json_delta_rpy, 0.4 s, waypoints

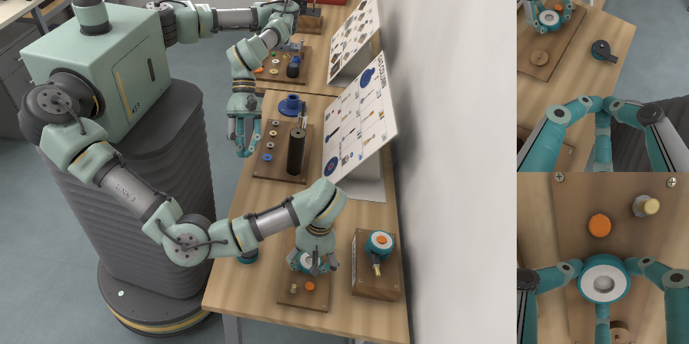R 594 -155 37, 0 0 -100, -94 34 0, 51, tips 0 -32 145, 29 17 146, -30 17 146. L 363 8 194, 19 -61 -77, -52 -73 45, 0, tips 0 8 147, 7 -4 147, -6 -4 147. Base. Camera 606 -632 836, -21 66 -72, 95 31 1

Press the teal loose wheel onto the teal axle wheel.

{"right": {"position": {"x": -41.3, "y": -1.7, "z": 49.3}, "rotation": {"roll": 0.0, "pitch": 0.0, "yaw": 0.5}, "grip": 0.25, "thumb": {"thumb_x": 0.0, "thumb_y": 30.3, "thumb_z": -14.5}, "index": {"index_x": -40.0, "index_y": -22.7, "index_z": -25.4}, "middle": {"middle_x": 39.5, "middle_y": -22.3, "middle_z": -25.2}}, "left": {"position": {"x": -0.2, "y": -0.1, "z": 0.2}, "thumb": {"thumb_x": 0.0, "thumb_y": -3.5, "thumb_z": -2.0}, "index": {"index_x": -4.0, "index_y": 3.1, "index_z": -3.0}, "middle": {"middle_x": 6.1, "middle_y": 3.2, "middle_z": -3.6}}, "base": {"forward": 0.1, "left": 0.1, "turn_left": 0.0}}
